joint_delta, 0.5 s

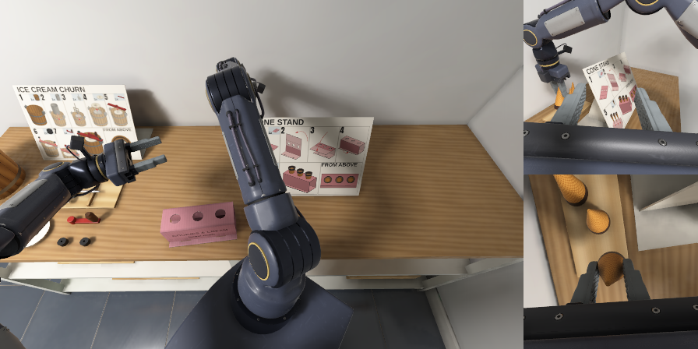R joints 24 55 -35 49 -1 72 106, 460 -615 948, -23 -12 -96, -53 85 2, 29. L joints -19 73 11 57 62 80 63, 468 -239 1130, -50 -87 0, -87 50 0, 59. Torso joints 590. Base. Head -55 55. Camera 16 -62 1593, 33 -47 -82, -82 -57 0

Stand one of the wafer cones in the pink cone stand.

R557305619548642612332499 L500500500499500500500500 B500500500 E501500
